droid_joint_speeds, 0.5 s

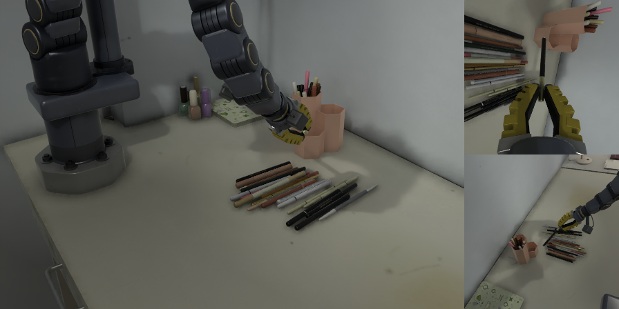R joints -18 17 -3 27 76 18 -54, 302 297 126, -26 70 -67, -6 68 73, 5. Camera 913 -201 501, -76 45 -47, 53 85 -4

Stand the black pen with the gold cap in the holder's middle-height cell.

[-0.15, -0.06, -0.07, -0.03, -0.17, 0.03, -0.71, 0.95]
